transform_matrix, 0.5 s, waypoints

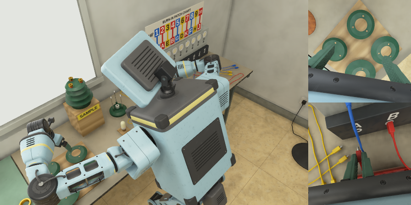R 562 -342 63, 51 0 -86, 0 -100 0, 11. L 440 434 207, 12 -20 -97, -85 -53 1, 110. Base. Camera -432 550 1163, 55 -49 -68, -68 -73 -3
right matrix: 0.858 0.004 0.514 0.562 0.003 -1.000 0.002 -0.342 0.514 0.000 -0.858 0.063; gripper: 0.011
left matrix: 0.522 -0.845 0.117 0.440 -0.820 -0.535 -0.204 0.434 0.235 0.010 -0.972 0.207; gripper: 0.110
base: 0.000 0.000 0.000

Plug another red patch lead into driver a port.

right matrix: 0.858 -0.007 0.513 0.576 -0.007 -1.000 -0.002 -0.341 0.513 -0.002 -0.858 0.055; gripper: 0.000
left matrix: 0.521 -0.845 0.117 0.440 -0.820 -0.534 -0.204 0.434 0.236 0.010 -0.972 0.207
